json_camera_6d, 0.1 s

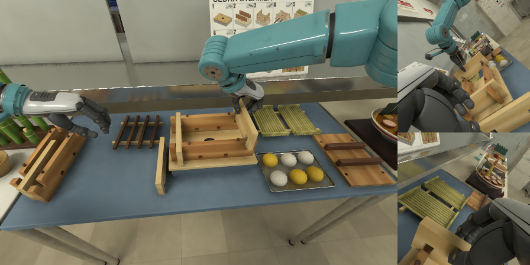R 140 -70 533, 0 54 84, 100 -8 5, 11, tips 16 33 124, 24 59 126, 7 59 125. L -250 -5 419, 39 57 72, -88 47 10, 18, tips 15 -30 124, 24 -63 126, 7 -64 125. Base. Head -5 45. Camera 497, 0 -71 -70
{"right": {"position": [0.140, -0.070, 0.533], "rotation": [-0.095, -0.838, 0.537, 0.995, -0.078, 0.054], "gripper": 0.011, "thumb": [0.016, 0.033, 0.124], "index": [0.024, 0.059, 0.126], "middle": [0.007, 0.059, 0.125]}, "left": {"position": [-0.250, -0.005, 0.419], "rotation": [0.285, 0.674, -0.682, -0.877, 0.470, 0.099], "gripper": 0.018, "thumb": [0.015, -0.030, 0.124], "index": [0.024, -0.063, 0.126], "middle": [0.007, -0.064, 0.125]}, "base": [0.000, 0.000, 0.000], "head": [-0.095, 0.778]}

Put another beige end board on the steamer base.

{"right": {"position": [0.140, -0.066, 0.536], "rotation": [-0.094, -0.838, 0.537, 0.996, -0.077, 0.055], "gripper": 0.000, "thumb": [0.017, 0.047, 0.120], "index": [0.023, 0.053, 0.123], "middle": [0.006, 0.051, 0.122]}, "left": {"position": [-0.250, -0.005, 0.419], "rotation": [0.285, 0.674, -0.682, -0.877, 0.470, 0.099], "gripper": 0.018, "thumb": [0.015, -0.029, 0.124], "index": [0.024, -0.064, 0.126], "middle": [0.007, -0.063, 0.125]}, "base": [0.000, 0.000, 0.000], "head": [-0.096, 0.779]}
